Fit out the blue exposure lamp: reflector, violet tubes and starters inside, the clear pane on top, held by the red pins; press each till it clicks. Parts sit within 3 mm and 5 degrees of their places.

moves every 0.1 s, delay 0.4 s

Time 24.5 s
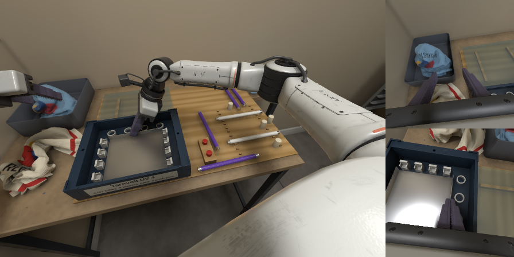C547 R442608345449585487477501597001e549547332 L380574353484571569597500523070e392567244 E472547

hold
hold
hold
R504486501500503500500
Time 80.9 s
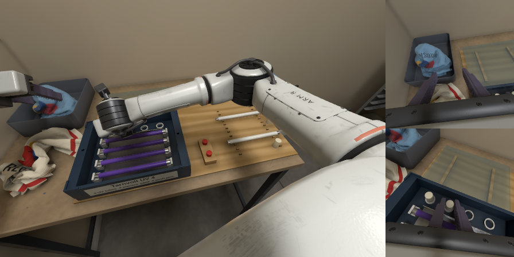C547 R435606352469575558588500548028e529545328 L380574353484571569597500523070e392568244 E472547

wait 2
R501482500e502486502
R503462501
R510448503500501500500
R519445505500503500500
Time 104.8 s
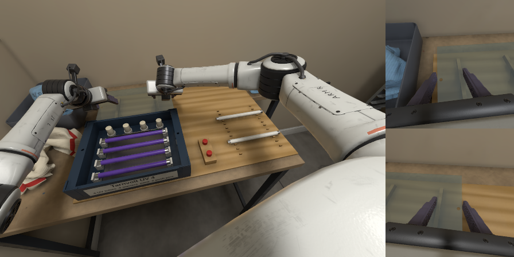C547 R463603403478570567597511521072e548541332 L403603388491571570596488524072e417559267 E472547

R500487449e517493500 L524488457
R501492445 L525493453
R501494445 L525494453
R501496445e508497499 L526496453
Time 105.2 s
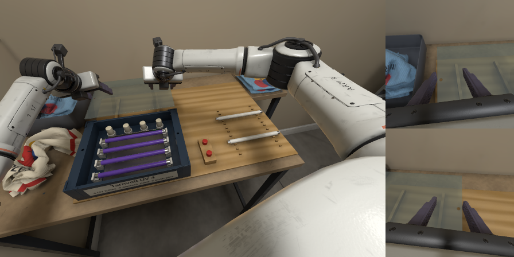C547 R465591396477570567597511521072e554536332 L404590381491571570596488525072e407564259 E472547

R501496445e505497500 L526497453
R502498444e501499500 L526499452e488517471
R502500444e497500500 L526500452e490517472
R502503446499497503507e493504500 L526504453
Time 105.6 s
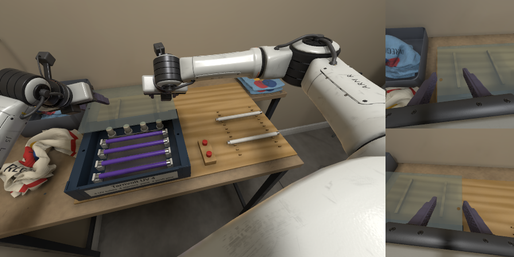C547 R470589372477570568597511521073e560535332 L410588358490570571596489525073e398574245 E472547

R500503449e490505501 L525504456
R498508460e488506501 L523510466500503496507
R495511473 L519512479
R493507485 L517508491
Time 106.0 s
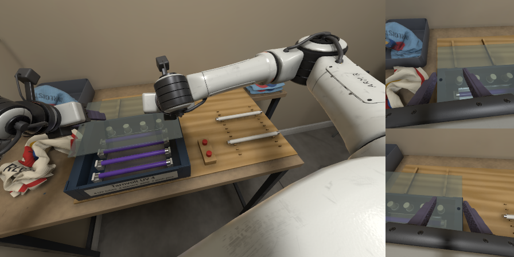C547 R475589353477570568597511521073e560535332 L414589339490570570596489525073e392580232 E472547

hold
R490497495
hold
L514498502502503497500
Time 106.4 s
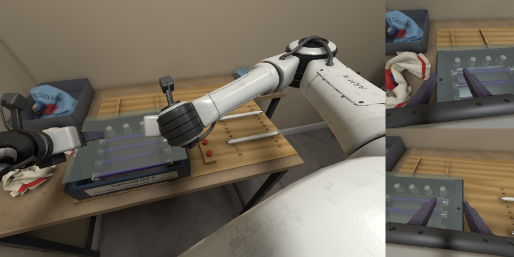C547 R478594340477570568597511521073e557537332 L418593325490571570596489525073e391584223 E472547

hold
L514498502
hold
hold
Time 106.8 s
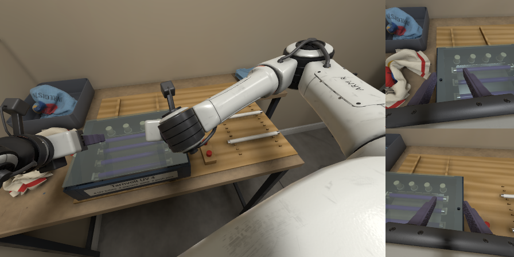C547 R478594339478570567597511521073e557537332 L418594325489571570596489525073e391584223 E472547

R490498497 L514500503
R490499498 L514502503
R490500498 L514503502502503496500
R490500496 L514503502
R489500496500497504500 L514502502
R489500496 L514502502
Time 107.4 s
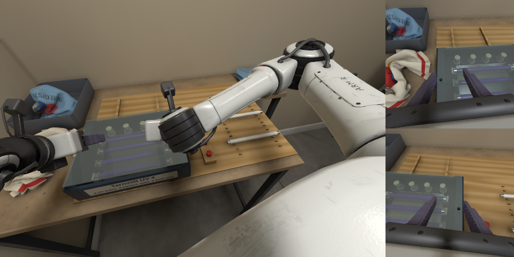C547 R478595340478570567597511521073e557538332 L418594326490571570596489525073e391584223 E472547

hold
hold
R490498495 L514500501
R490497495 L514499501
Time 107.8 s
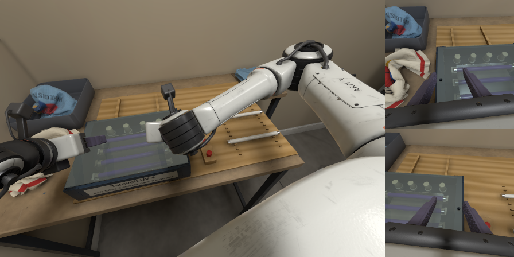C547 R478596340478570568597511521073e557538332 L418596326489570571596489525073e391585222 E472547

hold
R490498495 L514500501
R490498496500498504500
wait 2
R496498497 L508500500
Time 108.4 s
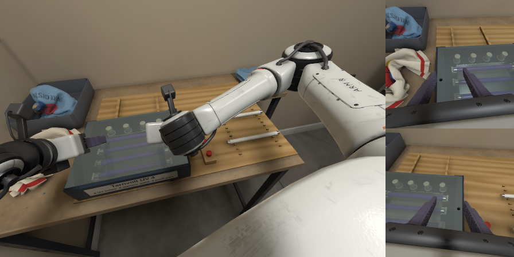C547 R478596340477570568597511521073e557539332 L418596325490570571596489525073e391585222 E472547

R502498498 L502500498
R505498500 L498500498
R507499501 L495501498
L495501499500500500500
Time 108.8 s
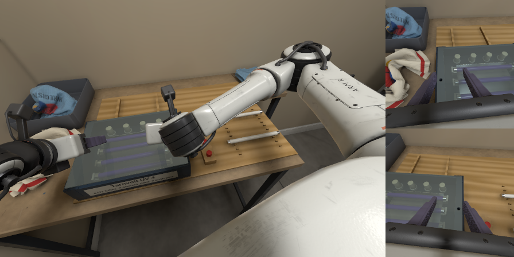C547 R478596340478570568597511521073e558539332 L418596325490570571596489525073e390585221 E472547

hold
R501500501
L499501500
R500499501500499500500 L499499500
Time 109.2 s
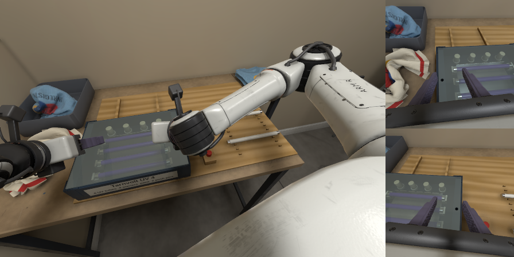C547 R480595340474569567596514523070e562539332 L416595325494570572596485523070e389585218 E472547

R501495504499495499500 L498487500
R504492507498489497487 L497472502
R508493510497480496500 L491460508500500501500
R513496511496473495473 L481455515499500502500
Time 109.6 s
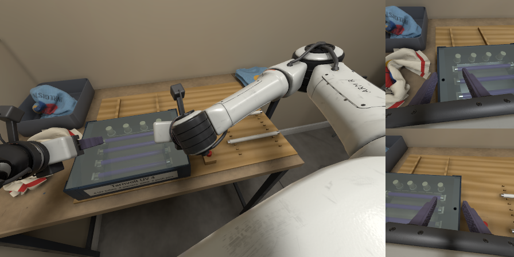C547 R481595340474569567596514523070e563539332 L416596325493570572596486523070e389585218 E472547

R518498508496470494500e563489474 L471460524499500503500e495483517
R522500503497470493495 L463469530499500504500e496474523
R525503497498470493500 L458480533498500505500
R529505492499469493500 L455487535499500505500
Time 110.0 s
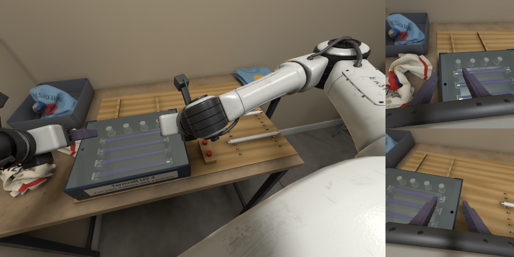C547 R484593344461574555587510548043e582535327 L412580328492570571597487523070e387577227 E472547

R532506487500470493500 L455496535499500505500
R532509484501473493500 L458503533499500505500
R525514486501479495500 L469510524500500504500
R516516490501487497500 L481514514501500503500
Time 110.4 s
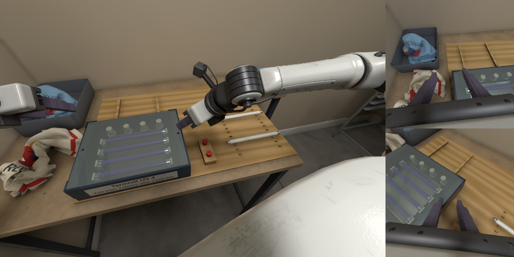C547 R493593344450580535563505578038e604533314 L396571340489571570597493523070e386566236 E472547

R508511495500494498500 L491511506
hold
hold
L500500500
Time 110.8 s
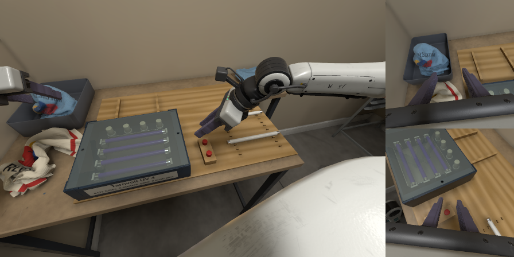C547 R505598338447583517532501595038e613536304 L381573352485571569598499522070e387562241 E472547

R500502500
R499508500
R499516500
R499519500
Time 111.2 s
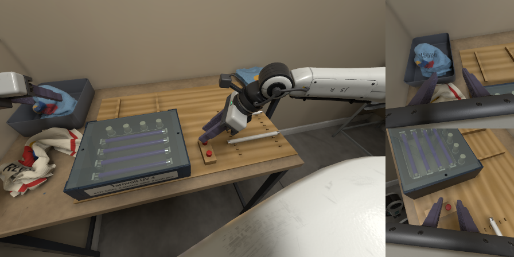C547 R507600337448584516529500596038e613536304 L380574353485571569598500522070e387563241 E472547

R499517500
R500510499
hold
hold
